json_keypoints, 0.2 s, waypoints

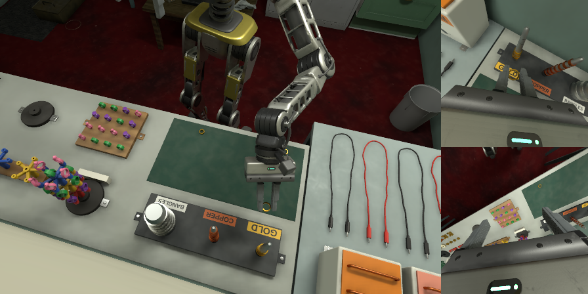R 402 35 401, 0 0 -100, 0 100 0, 110. L 586 499 137, 60 37 -71, 53 -85 0, 22. Base. Camera 799 484 759, -42 -24 -88, -51 86 1
{"right": {"points": [401.9, 34.8, 521.0, 402.0, -30.3, 401.1, 401.9, 99.7, 401.0]}, "left": {"points": [514.2, 454.7, 222.4, 597.1, 481.1, 137.0, 574.9, 516.9, 136.9]}, "base": [0.0, 0.0, 0.000]}

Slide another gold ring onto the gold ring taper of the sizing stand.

{"right": {"points": [402.1, 34.7, 520.6, 402.2, -30.4, 400.6, 402.1, 99.6, 400.5]}, "left": {"points": [549.5, 468.5, 253.6, 625.5, 508.0, 168.9, 614.2, 524.5, 168.9]}, "base": [0.1, 0.0, 0.000]}
